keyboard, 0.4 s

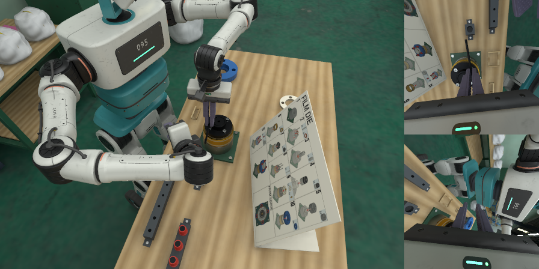R -112 591 474, -36 50 79, -21 -87 45, 26. L 9 663 571, 0 100 -1, -98 0 18, 5. Base. Camera 824, -2 79 61, 100 3 0

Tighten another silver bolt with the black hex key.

L> r8 q9 x5
